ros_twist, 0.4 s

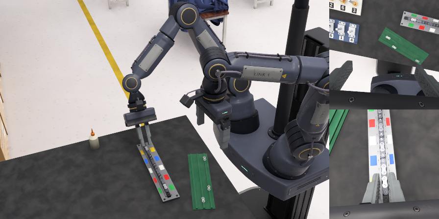R 481 -145 53, 7 57 -82, 99 -13 0, 15. L 410 175 306, 0 0 -100, 0 -100 0, 110. Camera 915 920 1061, -35 -72 -60, -89 46 -4

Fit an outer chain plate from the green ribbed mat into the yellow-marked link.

right_twist: {linear: {x: -0.008, y: -0.053, z: 0.162}, angular: {x: 0.00, y: 0.00, z: 0.00}}
right_gripper: {position: 0.050}
left_twist: {linear: {x: 0.000, y: 0.000, z: 0.000}, angular: {x: 0.00, y: 0.00, z: 0.00}}
left_gripper: {position: 0.110}
